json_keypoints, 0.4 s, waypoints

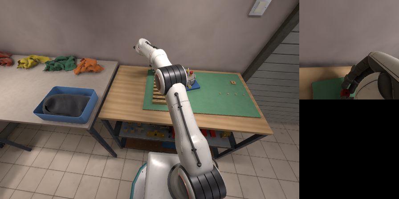R 844 183 827, 2 -2 -100, 73 -68 3, 15, tips 21 47 177, 34 83 178, 9 84 178, -14 61 80, -31 59 72. Base. Head 5 52. Camera 18 164 1465, 61 5 -79, 9 -100 0
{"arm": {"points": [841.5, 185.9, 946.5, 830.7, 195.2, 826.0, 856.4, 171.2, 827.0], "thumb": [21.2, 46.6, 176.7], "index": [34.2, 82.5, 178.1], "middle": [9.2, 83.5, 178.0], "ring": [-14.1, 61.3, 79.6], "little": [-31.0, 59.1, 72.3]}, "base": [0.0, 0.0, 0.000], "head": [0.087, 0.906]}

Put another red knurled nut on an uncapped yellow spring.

{"arm": {"points": [805.6, 58.0, 1031.8, 798.9, 59.3, 911.6, 818.0, 52.6, 912.1], "thumb": [23.0, 58.7, 173.2], "index": [32.2, 75.5, 176.1], "middle": [8.9, 77.5, 175.7], "ring": [-14.3, 61.7, 79.3], "little": [-30.4, 58.7, 72.8]}, "base": [0.0, -0.1, 0.000], "head": [0.085, 0.906]}
